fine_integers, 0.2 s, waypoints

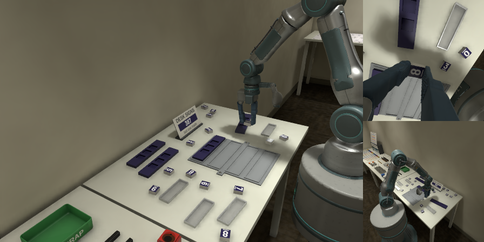R 434 -103 90, -11 2 -99, -98 -15 11, 30. Base. Camera -32 1035 678, 54 -72 -44, -80 -60 -1
43364,-10293,8978,23344,-20070,-1480,3037,0,0,0

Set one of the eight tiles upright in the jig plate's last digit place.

49853,156,7527,23415,-20225,-1523,2060,112,-34,1
